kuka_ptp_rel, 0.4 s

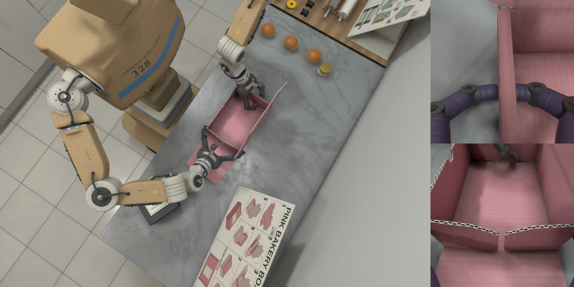R joints 74 41 -80 87 -44 26 142, 447 -85 45, 3 84 -53, 100 -3 0, 126, tips 0 -85 139, 0 84 140. L joints 104 11 -119 110 -63 -39 -83, 484 120 12, 66 -6 -75, -3 -100 6, 5, tips 0 12 128, 0 -10 129. Torso joints 453. Base. Camera 533 -279 1068, -10 16 -98, 84 55 0

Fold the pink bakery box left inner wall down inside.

R: PTP_REL {A1 -0.05, A2 0.12, A3 0.06, A4 0.27, A5 0.03, A6 -0.13, A7 0.07}
R: SET_thumb({thumb_x 0.0, thumb_y -2.4, thumb_z -1.9})
R: SET_index({index_x 0.0, index_y 5.4, index_z -3.5})
L: PTP_REL {A1 0.92, A2 0.02, A3 0.59, A4 0.96, A5 -1.28, A6 0.61, A7 1.22}
L: GRIP(0.3)
L: SET_thumb({thumb_x 0.0, thumb_y -6.3, thumb_z -4.0})
L: SET_index({index_x 0.0, index_y 8.0, index_z -6.9})
